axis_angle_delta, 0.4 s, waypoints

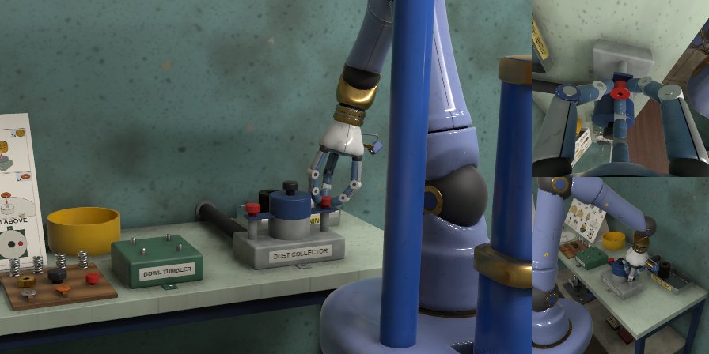R 439 30 112, 0 27 -96, -96 28 8, 22, tips 0 -18 145, 15 9 145, -18 10 147. Base. Camera -1069 747 521, 91 -36 -22, -36 -93 1

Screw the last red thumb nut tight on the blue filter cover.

position: -0.1 0.1 0.0; rotation: 0.65 0.31 0.70 0.6; gripper: 3.0; thumb: 0.0 -0.4 0.0; index: 0.4 0.2 0.0; middle: -0.3 0.2 0.0
base: 0.0 0.0 0.0
